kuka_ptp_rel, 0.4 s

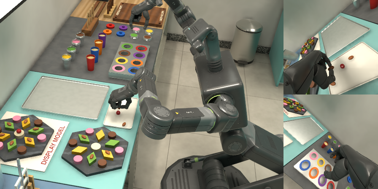R joints 146 75 -76 111 -85 104 -143, 440 -363 266, -1 0 -100, 100 -1 -1, 32, tips 15 14 124, 15 79 126, 6 44 74, -10 40 66, -21 39 59. L joints 126 31 -96 119 68 -81 85, 516 46 59, 0 0 -100, -99 12 0, 2, tips 17 -34 106, 19 -57 108, 7 -43 69, -10 -41 61, -21 -40 56. Torso joints 95. Base. Camera 515 1382 1139, -6 -80 -60, -100 2 7

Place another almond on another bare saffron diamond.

R: PTP_REL {A1 -0.03, A2 0.12, A3 0.00, A4 -0.01, A5 0.01, A6 -0.04, A7 -0.10}
R: GRIP(32.0)
L: PTP_REL {A1 -0.62, A2 12.54, A3 -1.43, A4 -3.39, A5 1.51, A6 8.04, A7 -16.69}
L: GRIP(0.0)
